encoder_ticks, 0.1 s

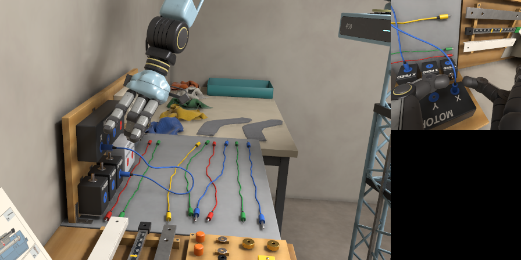R joints 13 65 31 92 -61 12 -17, 854 183 199, 34 28 -90, 24 90 37, 24, tips 0 -25 158, 30 122 159, 0 23 160, -30 122 159. Torso joints 840. Base. Camera 880 1143 529, -18 -94 -30, -98 18 4
2192,2787,2396,3098,1352,2181,1854,24,0,-25,158,30,122,159,0,23,160,-30,122,159,840,0,0,2048

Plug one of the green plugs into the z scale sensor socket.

2114,2740,2298,3139,1298,2123,1975,23,0,-25,158,30,124,157,0,23,160,-30,124,157,839,0,0,2048
